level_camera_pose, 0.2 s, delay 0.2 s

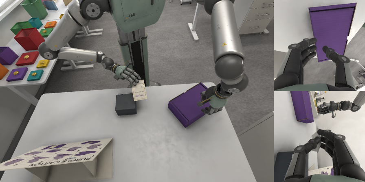R -70 603 496, 77 8 -63, -1 -99 -14, 0, tips 0 -6 144, 23 4 145, 0 8 147, -23 6 146. L 271 617 326, -6 98 17, -33 -17 93, 16, tips 0 18 145, 23 -16 147, 0 -16 146, -23 -16 146. Base. Camera 1566, -9 81 58, 99 11 0
R482651374577508437499401486000t500500500i500500500m500500500r500500500 L568654331494598517467483593016t500500500i500500500m500500500r500500500 B500500500

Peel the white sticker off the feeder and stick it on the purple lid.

R505651367584509447501401486000t500506497m500491496r500499500 Lt500499500
